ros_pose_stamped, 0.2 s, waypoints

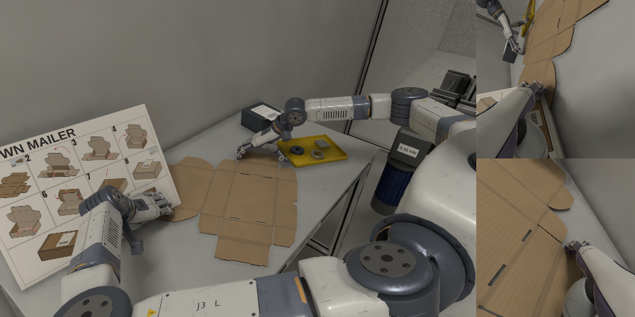R 642 -218 6, -7 -12 -99, 81 57 -13, 96, tips 15 -36 106, 21 131 106, 4 133 107, -13 131 105, -30 124 84. L 631 259 8, 40 2 -91, -3 100 0, 96, tips 14 36 107, 21 -130 107, 4 -130 108, -11 -131 104, -31 -125 83. Base. Camera 41 519 675, 57 -58 -57, -68 -73 7
right_pose: {position: {x: 0.6415, y: -0.2178, z: 0.0063}, orientation: {x: -0.456, y: -0.887, z: 0.070, w: 0.001}}
right_gripper: {position: 0.0960}
right_thumb: {thumb_x: 0.0154, thumb_y: -0.0361, thumb_z: 0.1065}
right_index: {index_x: 0.0206, index_y: 0.1311, index_z: 0.1058}
right_middle: {middle_x: 0.0041, middle_y: 0.1326, middle_z: 0.1074}
right_ring: {ring_x: -0.0127, ring_y: 0.1307, ring_z: 0.1049}
right_little: {little_x: -0.0304, little_y: 0.1242, little_z: 0.0844}
left_pose: {position: {x: 0.6308, y: 0.2588, z: 0.0083}, orientation: {x: -0.015, y: 0.978, z: 0.005, w: 0.207}}
left_gripper: {position: 0.0960}
left_thumb: {thumb_x: 0.0144, thumb_y: 0.0359, thumb_z: 0.1066}
left_index: {index_x: 0.0207, index_y: -0.1295, index_z: 0.1070}
left_middle: {middle_x: 0.0043, middle_y: -0.1305, middle_z: 0.1078}
left_ring: {ring_x: -0.0114, ring_y: -0.1311, ring_z: 0.1040}
left_little: {little_x: -0.0308, little_y: -0.1250, little_z: 0.0833}
base: {forward: 0.0000, left: 0.0000, turn_left: 0.000}

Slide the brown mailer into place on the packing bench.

right_pose: {position: {x: 0.6333, y: -0.2184, z: 0.0043}, orientation: {x: -0.463, y: -0.883, z: 0.073, w: 0.005}}
right_thumb: {thumb_x: 0.0154, thumb_y: -0.0360, thumb_z: 0.1065}
right_index: {index_x: 0.0217, index_y: 0.1289, index_z: 0.1070}
right_middle: {middle_x: 0.0051, middle_y: 0.1284, middle_z: 0.1094}
right_ring: {ring_x: -0.0126, ring_y: 0.1303, ring_z: 0.1051}
right_little: {little_x: -0.0309, little_y: 0.1246, little_z: 0.0837}
left_pose: {position: {x: 0.6338, y: 0.2594, z: 0.0073}, orientation: {x: -0.016, y: 0.978, z: 0.006, w: 0.206}}
left_thumb: {thumb_x: 0.0141, thumb_y: 0.0356, thumb_z: 0.1069}
left_index: {index_x: 0.0206, index_y: -0.1295, index_z: 0.1069}
left_middle: {middle_x: 0.0048, middle_y: -0.1304, middle_z: 0.1078}
left_ring: {ring_x: -0.0128, ring_y: -0.1306, ring_z: 0.1044}
left_little: {little_x: -0.0304, little_y: -0.1248, little_z: 0.0840}
base: {forward: 0.0000, left: 0.0000, turn_left: -0.001}
